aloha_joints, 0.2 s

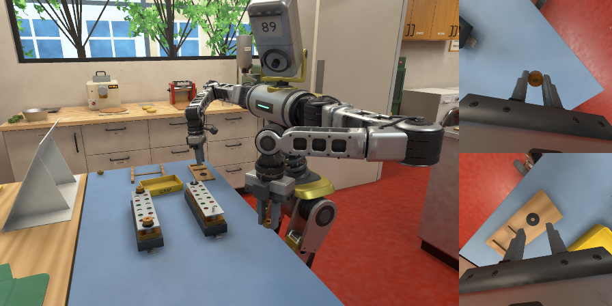R joints 101 83 -117 139 -95 79 -92, 257 -278 74, -9 6 -99, 54 84 0, 39. L joints 85 92 -87 134 -92 88 70, 285 340 120, 0 0 -100, -47 88 0, 25. Torso joints 436. Base. Camera 629 908 513, -37 -87 -31, -92 40 -1
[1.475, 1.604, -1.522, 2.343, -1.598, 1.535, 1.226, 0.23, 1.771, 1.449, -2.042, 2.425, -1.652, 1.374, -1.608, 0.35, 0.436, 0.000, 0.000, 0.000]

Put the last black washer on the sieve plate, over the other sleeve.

[1.476, 1.604, -1.522, 2.344, -1.598, 1.536, 1.227, 0.00, 1.756, 1.456, -2.051, 2.415, -1.668, 1.376, -1.666, 0.35, 0.436, 0.000, 0.000, 0.000]
